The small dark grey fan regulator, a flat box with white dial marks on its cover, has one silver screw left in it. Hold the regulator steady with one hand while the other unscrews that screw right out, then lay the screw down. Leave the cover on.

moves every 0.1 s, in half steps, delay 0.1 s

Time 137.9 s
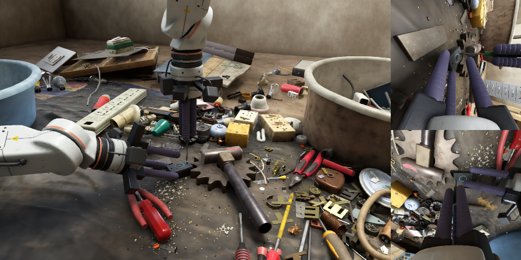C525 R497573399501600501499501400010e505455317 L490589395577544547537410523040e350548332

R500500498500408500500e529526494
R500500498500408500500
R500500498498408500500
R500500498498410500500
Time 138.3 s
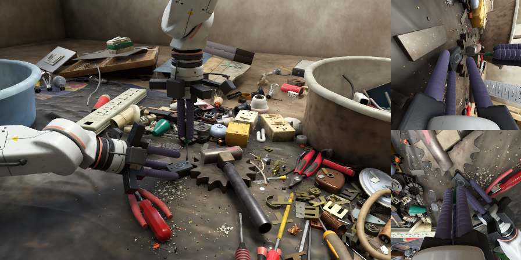C525 R497573399500600501557500418010e509458315 L490589395577544547538410523040e350547332

R500500498500408500500
R500500498500408500500
R500500498498410500500
R500500500498412500500e516534495
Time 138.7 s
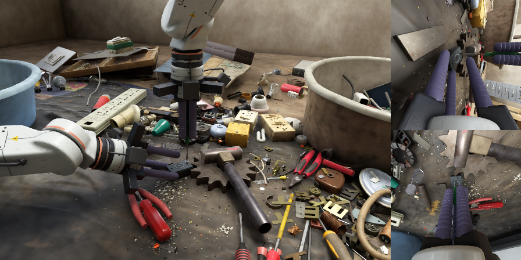C525 R497572399500600501596500473010e513462314 L490589395577544547538410523040e350547332

R500500498500430500509
R500500498500464500500
hold
hold
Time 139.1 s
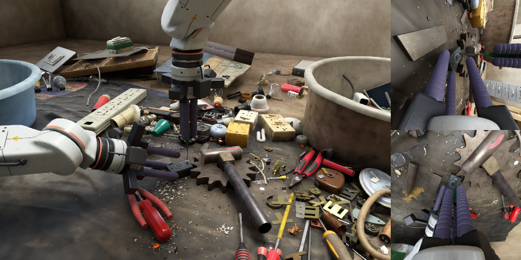C525 R497572399500600500598500522011e516466313 L490589395577544546538410523040e350547332

hold
hold
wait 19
R500500500500536502500
R500500500500572502500
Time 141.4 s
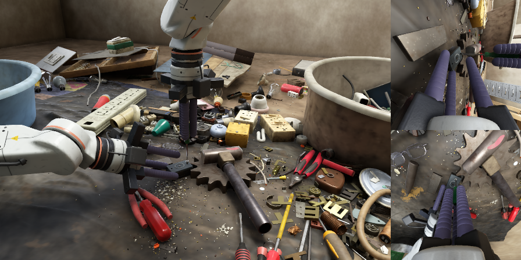C525 R497573399501600500598499522011e516466313 L490589395577544546538410523040e350547332

R500500500500586500500
R500500500500590500500
R500500500500590500500
R500500500500590500500
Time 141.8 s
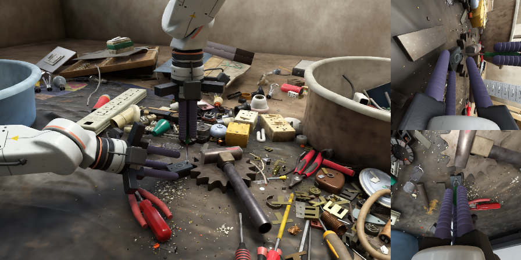C525 R497573399500600500592500462012e513462314 L490589395577544546538410523040e350547332

R500500500500590500500e484490505
R500498500500590500500
R500498498500590500500
R498498500500590500500
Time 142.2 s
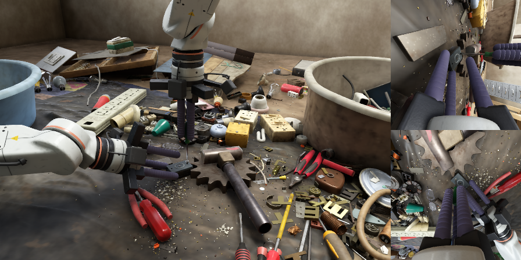C525 R497573399500600500539500408011e507457316 L490589395577544546538410523040e350547332

R500498500500592500500
R500498500500594500500
R500498498500594500500
R500498500500594500500
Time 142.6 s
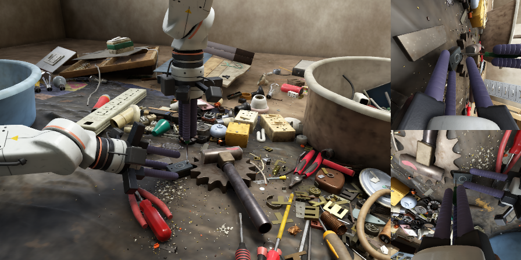C525 R497573399500600500478500402012e503454317 L490589395577544546538410523040e350547332

R500498500500594500500
R500498500500594500500e477498508
R500498498500592500500
R500498500500594500500
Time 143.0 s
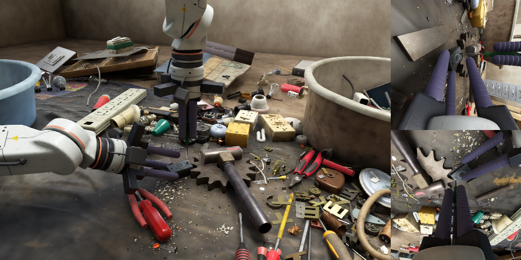C525 R497573399500600500419500441012e497452319 L490589395577544546538410523040e350547332

R500498500500594500500
R500498500500594500500
R500498500500594500500
R500498500500594500500
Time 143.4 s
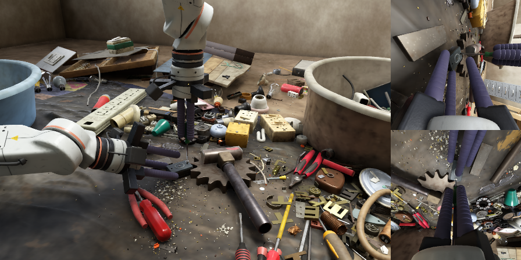C525 R497573399500600500400500509011e490450320 L490589395577544546538410523040e350547332

R500498498500594500500
R500498498500594500500
R500498500500594500500
R500498500500580500490
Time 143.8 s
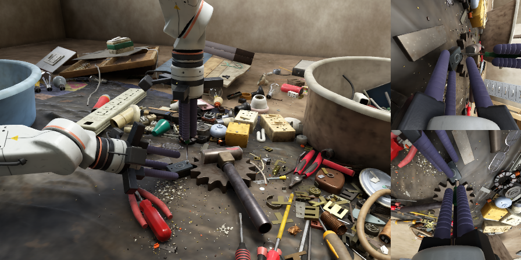C525 R497573399500600500438500579012e482450322 L490589395577544546538410523040e350547332

R500500500500542500500
R500500500500508500500
hold
R500500498500486500500
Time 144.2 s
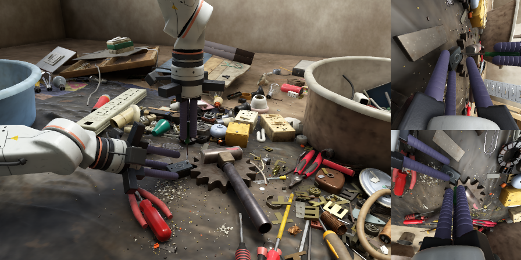C525 R497573399500600500461500592010e481450322 L490589395577544546538410523040e350547332

R500500498500452500500
R500500498500422500500
R500500500500408500500
R500500500500406500500
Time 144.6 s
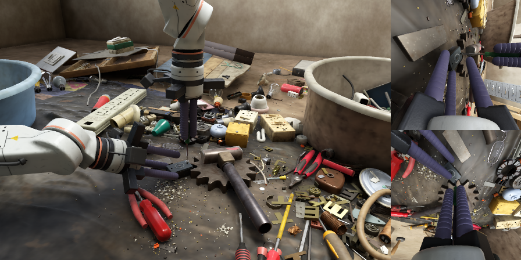C525 R497573399500600500433500575010e484450321 L490589395577544546538410523040e350547332

R500500498500406500500
R500500498500404500500
R500500500500404500500
R500500500500404500500
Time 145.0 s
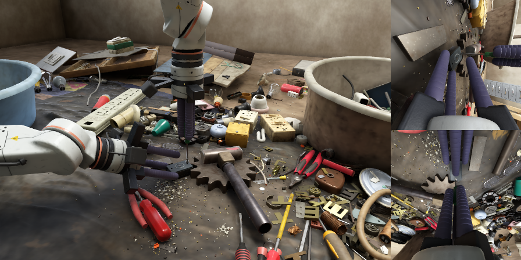C525 R497572399500600500401500512010e490450320 L490589395577544546538410523040e350547332

R500500500500404500500
R500500500500406500500
R500500500500406502500
R500500498500404502500
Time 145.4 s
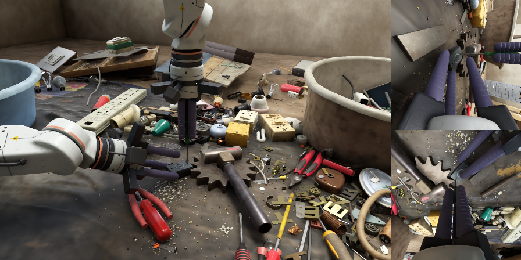C525 R497572399501600500417501444010e496452319 L490589395577544546538410523040e350547332

R500500498500404500500e535520493
R500500500500404500500
R500500498500404500500
R500500498500406500500
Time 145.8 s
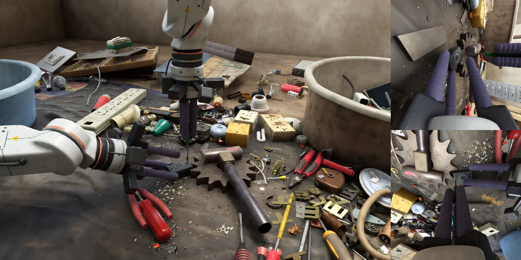C525 R497572399500600500476500403010e503455317 L490589395577544546538410523040e350548332

R500500498500408500500
R500500500498408500500
R500500500498408500500
R500502498500408500500
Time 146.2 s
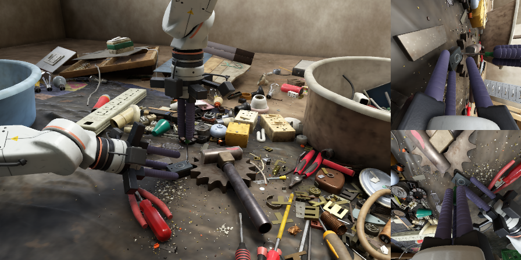C525 R497572399500600500545500411010e508458316 L490589395577544546538410523040e350548332

R500502498502408500500
R500502500500410500500
R500502500500410500500e518530496
R500502498500410500500
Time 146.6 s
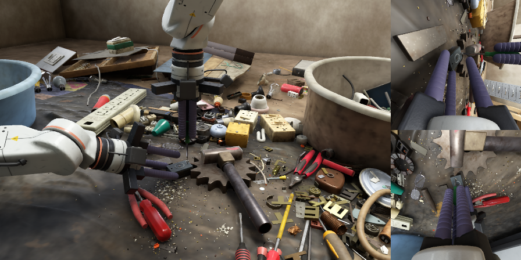C525 R497572399500600500592500460010e512462314 L490589395577544547538410523040e350548332

R500502498500410500500
R500502500500432500509
R500502500500468500500
hold
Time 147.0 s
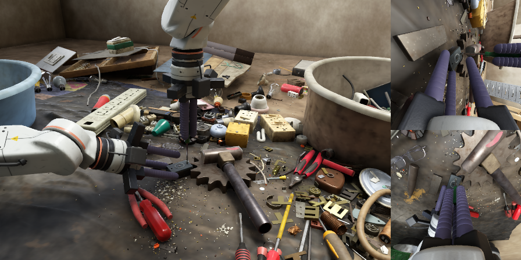C525 R497572399500600500597500523011e516466313 L490589395577544547538410523040e350548332

hold
hold
hold
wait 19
R498500498500538500500
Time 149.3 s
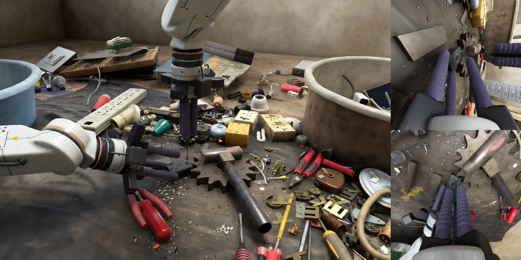C525 R497572399500600500597500524011e516466313 L490589395577544546538410523040e350547332

R498500498500574500500e490492505
R498500500500588500500
R498500498500588500500
R500500498500588500500
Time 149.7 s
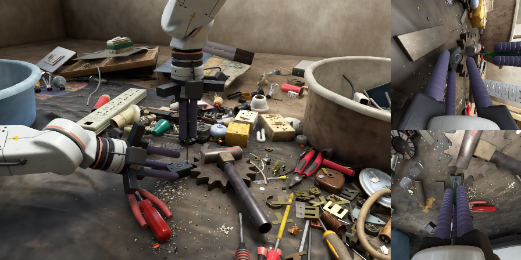C525 R497572399500600500596500472012e514463314 L490589395577544546538410523040e350547332

R500500500500588500500
R500500500500590500500
R500500498500590500500
R500500498500590500500e483492507
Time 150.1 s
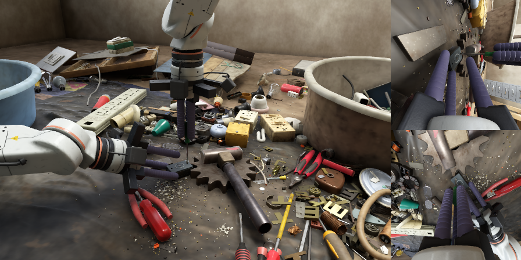C525 R497573399500600500550500413012e508458316 L490589395577544546538410523040e350547332

R500500500500590500500
R500500500500590500500
R498498500500590500500
R498498500500592500500
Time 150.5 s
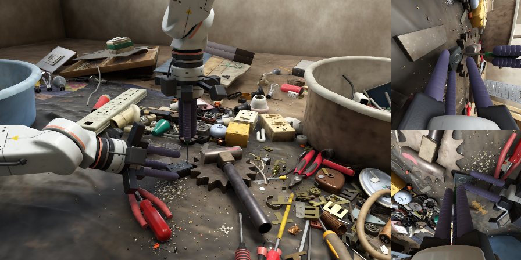C525 R497573399500600500491500400012e505456317 L490589395577544546538410523040e350547332

R500498500500594500500
R500498498500594500500
R500498498500594500500
R500498500502594500500
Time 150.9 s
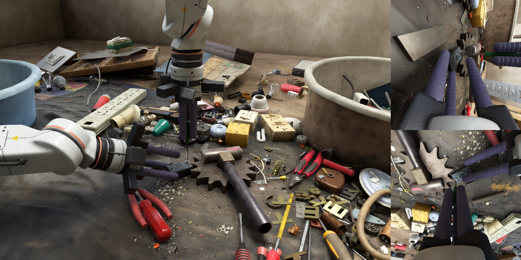C525 R497573399500600500428500430012e499453319 L490589395577544546538410523040e350547332

R500498500502594500500
R500498500500594500500
R500498498500594502500
R500498500500594500500
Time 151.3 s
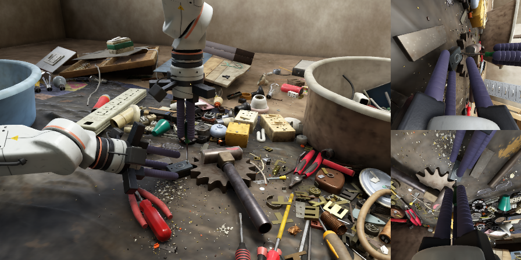C525 R497572399500600500400500496012e492450320 L490589395577544546538410523040e350547332

R500500500500594500500
R498500500500594500500
R500498498500594500500
R500498498500592500500
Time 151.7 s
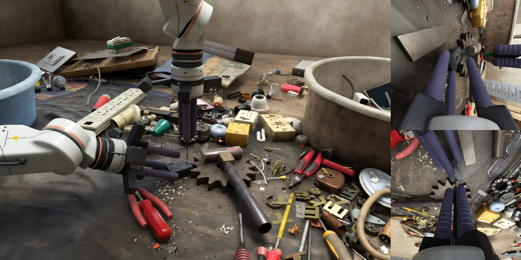C525 R497573399500600500422500563012e485450321 L490589395577544546538410523040e350547332

R500498500500586500490
R500498500500552500500
hold
R500500498500500500500
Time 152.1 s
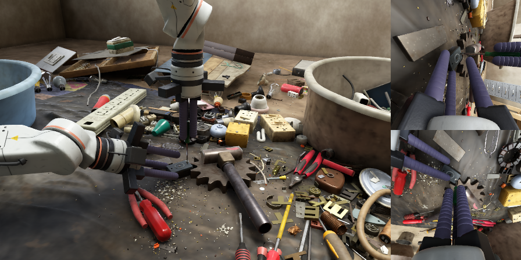C525 R497572399500600500462500592011e480450322 L490589395577544546538410523040e350547332

R500500500500494500500
R500498500500464500500
R500498500500428500500
R500500498500410500500
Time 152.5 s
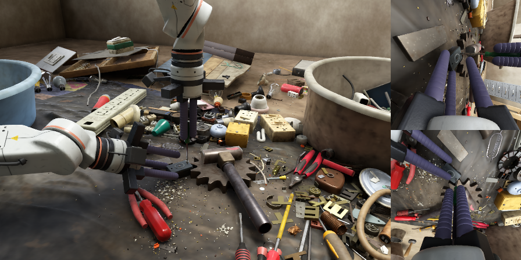C525 R497572399500600500444500583010e481450322 L490589395577544546538410523040e350547332

R500500498500406500500
R500500498500404502500
R500500500500406502500e541512495
R500500500500406500500
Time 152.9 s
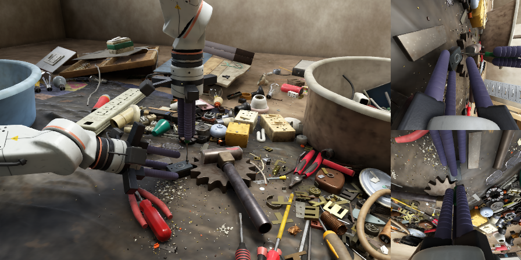C525 R497572399500600500402500518010e489450320 L490589395577544546538410523040e350547332

R500500498500404500500
R500500498500404500500
R500500500500404500500
R500500500498404500500
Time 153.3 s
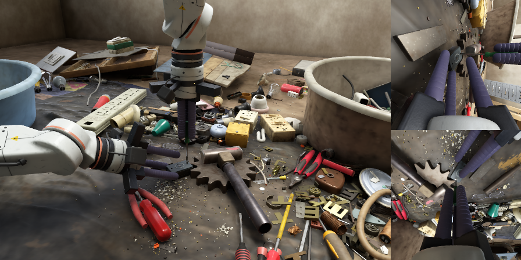C525 R497572399500600501410501456010e494451319 L490589395577544546538410523040e350547332

R500500500498406500500
R500500498500406502500
R500500498500404502500
R498500498500404500500
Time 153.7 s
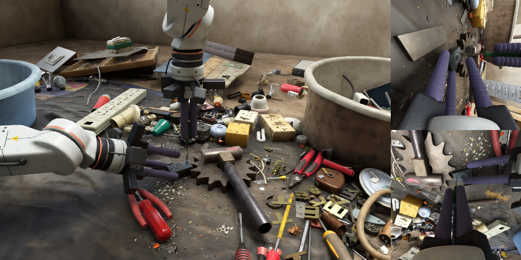C525 R497572399500600500470500404010e502454318 L490589395577544546538410523040e350547332

R498500498500404500500e531524493
R498500498498406500500
R500500500498408502500
R500500500500408502500
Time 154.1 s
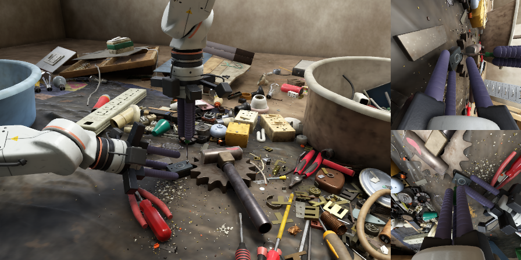C525 R497572399501600500532500405010e507457316 L490589395577544547538410523040e350548332

R500500498500410500500
R498500498500410500500
R498500498500408500500
R498500498500408502500
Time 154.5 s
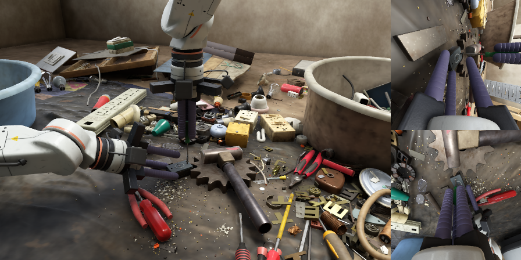C525 R497572399501600501590500455010e512461314 L490589395577544547538410523040e350548332

R500500498498410502500e521532494
R500500500498412500500
R498500500500422500509
R498500498500456502500
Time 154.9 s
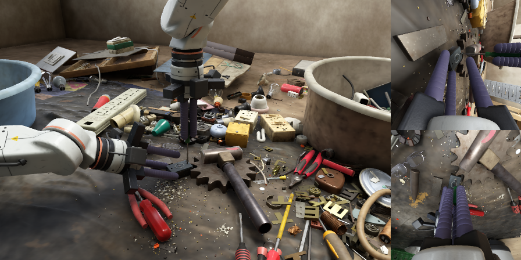C525 R497572399501600500598499518010e516465313 L490589395577544547538410523040e350548332

R498500498500486502500
hold
R500500500
hold
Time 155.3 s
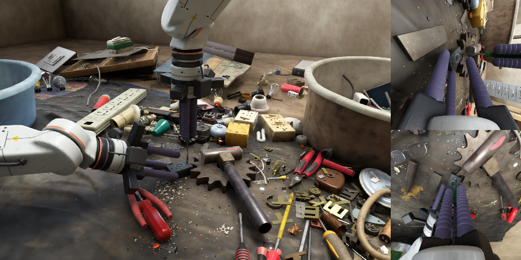C525 R497572399500600500597500524011e516466313 L490589395577544546538410523040e350547332

hold
hold
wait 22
R500500500500536500500
R500500500500574500500
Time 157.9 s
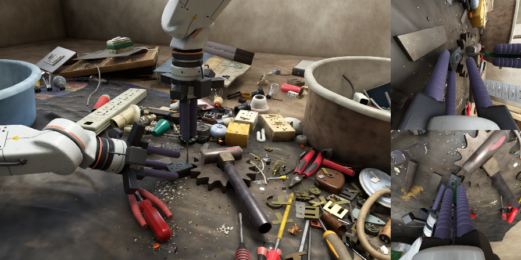C525 R497572399500600500598500520011e516466313 L490589395577544546538410523040e350547332

R498500500500586500500e485490507
R498500498500586500500
R500500498500588500500
R502500500500588500500
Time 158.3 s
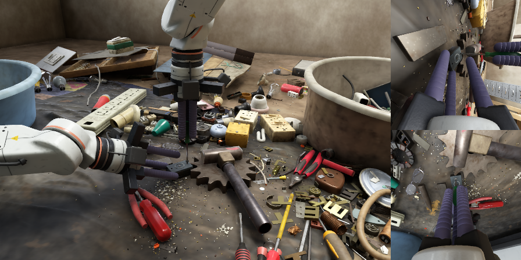C525 R496572399500600500586500449012e512461314 L490589395577544546538410523040e350547332

R502500500500590500500
R500498500500590500500
R498498498500590500500
R500498500500590500500e479492508
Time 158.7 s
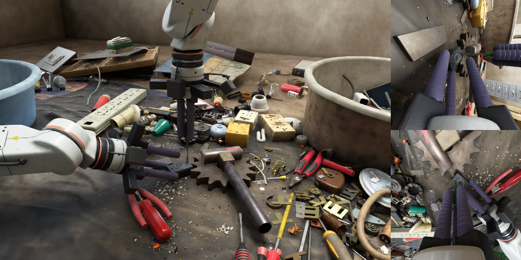C525 R497573399500600500534500406011e507457316 L490589395577544546538410523040e350547332

R500498500500590500500
R500498500500590500500
R500498500500592500500
R500498500500594500500
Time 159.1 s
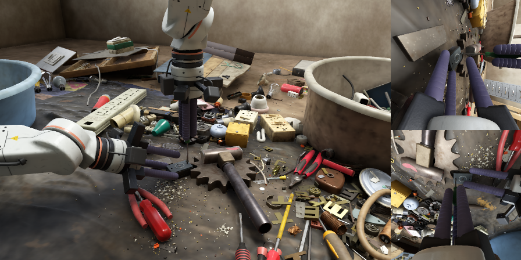C525 R497573399500600500465500406012e502454318 L490589395577544546538410523040e350547332

R500498498500594500500
R500498500500594500500
R500498500500594500500
R500498498500594500500
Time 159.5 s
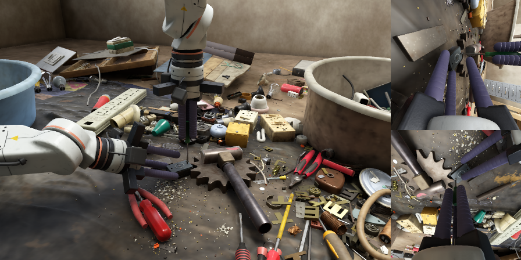C525 R497573399500600500416500445012e497452319 L490589395577544546538410523040e350547332

R500498498500594500500
R500498500500594500500e480500504
R500498500500594500500
R500498500500594500500
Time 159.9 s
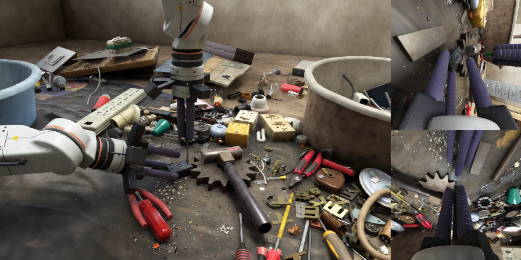C525 R497572399500600500401500514011e491450320 L490589395577544546538410523040e350547332

R500498500500594500500
R500500498502594500500
R500500498502592500500
R500498500500586500490
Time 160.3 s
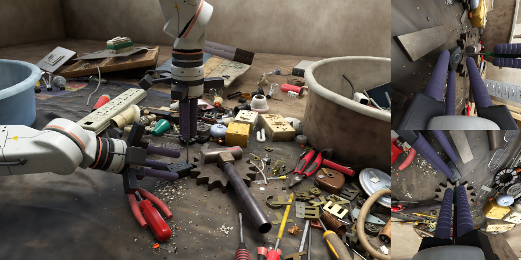C525 R497572399500600501435500576012e485450321 L490589395577544546538410523040e350547332

R500498500500552500500
R500498500500514500500
R500498498500500500495
R500498498500494500495
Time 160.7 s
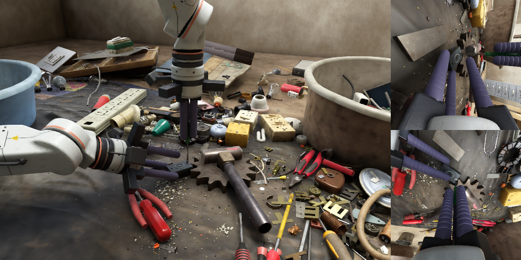C525 R497572399500600500461500592010e481450322 L490589395577544546538410523040e350547332

R500498500500464500495
R500498500498428500500
R500500500498410500500
R500500498500408500500
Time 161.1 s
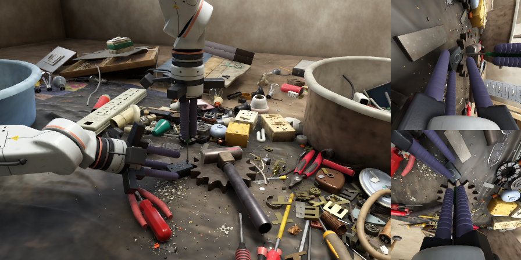C525 R497572399500600500431500572010e484450321 L490589395577544546538410523040e350547332

R500500498500406500500
R500500498500404500500
R500500498500404500500
R500500498498404500500
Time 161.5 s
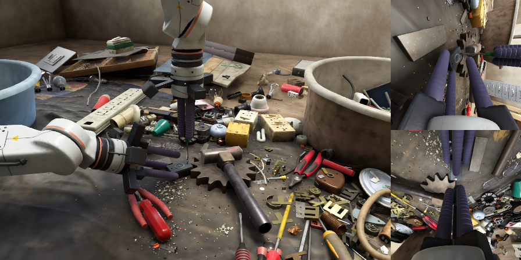C525 R497572399501600501400501508010e490450320 L490589395577544546538410523040e350547332

R500500498498406500500
R500500498498406502500
R500500498500404502500
R500500498500404500500
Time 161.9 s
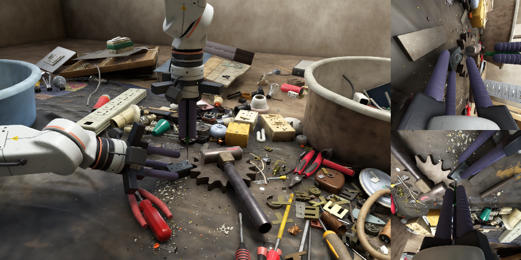C525 R497572399500600500420500441010e496451319 L490589395577544546538410523040e350547332

R498500498500404500500
R500500498498404500500
R500500498498406500500
R500500498498408500500
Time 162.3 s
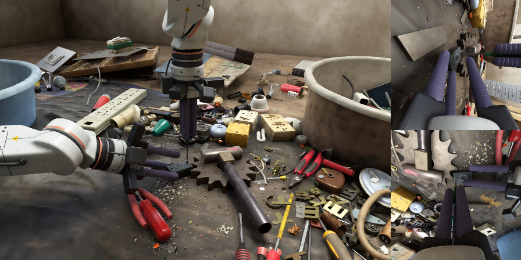C525 R497572399500600500479500402010e502454317 L490589395577544546538410523040e350547332

R500500498500410500500e529524494
R500500498500408500500
R500500498498408500500
R500500500498410500500
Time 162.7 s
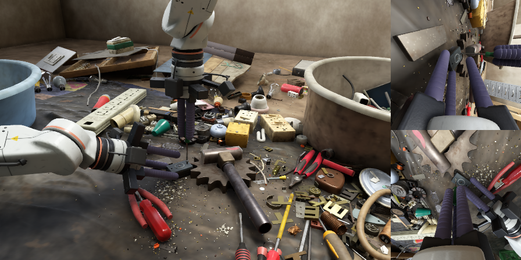C525 R497572399500600500554500416011e509458315 L490589395577544546538410523040e350547332

R500500500500408500500
R500500500500408500500
R500500500500408500500e521530494
R500500500500410500500
